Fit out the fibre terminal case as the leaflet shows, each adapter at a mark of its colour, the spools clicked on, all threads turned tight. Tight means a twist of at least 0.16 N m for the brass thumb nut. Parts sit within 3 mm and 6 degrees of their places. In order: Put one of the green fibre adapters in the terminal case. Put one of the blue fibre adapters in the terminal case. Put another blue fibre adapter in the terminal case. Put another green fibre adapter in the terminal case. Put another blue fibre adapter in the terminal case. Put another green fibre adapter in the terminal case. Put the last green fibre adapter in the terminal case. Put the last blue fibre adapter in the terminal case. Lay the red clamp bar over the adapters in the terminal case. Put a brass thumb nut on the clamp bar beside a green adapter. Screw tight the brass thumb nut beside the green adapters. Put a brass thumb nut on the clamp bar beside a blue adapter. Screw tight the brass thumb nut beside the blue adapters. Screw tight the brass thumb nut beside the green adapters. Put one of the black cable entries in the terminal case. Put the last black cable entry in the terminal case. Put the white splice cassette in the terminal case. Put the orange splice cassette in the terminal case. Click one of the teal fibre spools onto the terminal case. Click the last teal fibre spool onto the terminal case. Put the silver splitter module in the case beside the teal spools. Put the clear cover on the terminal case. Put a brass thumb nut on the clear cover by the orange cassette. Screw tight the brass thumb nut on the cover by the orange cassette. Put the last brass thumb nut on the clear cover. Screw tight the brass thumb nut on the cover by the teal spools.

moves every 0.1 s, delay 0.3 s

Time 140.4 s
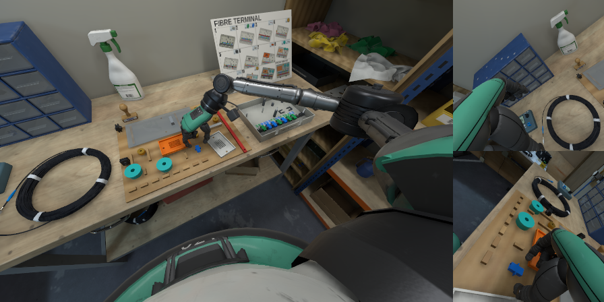C555 R472604331494600496409493458029t515513624i515571626m507544574r490541566l479539560e572553314 L382515278500600500548500412096t515512623i521394624m504394625r487393622l472396602e375524198 E482552

R501498499500518499500e511491498
R500499499500518499500
R501499498500518499500
R501499498500519499500
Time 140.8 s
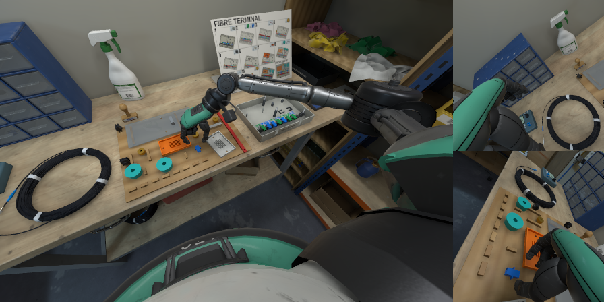C555 R473601331494600497402494481024t515520625i515574626m507544574r490541566l479539560e577550313 L382515278500600500548500412096t515512623i521394624m504394625r487393622l472396602e375524198 E482552

R501500498500519499500
R500500498500518499500
R501500498500518499500
R501500498500518499500
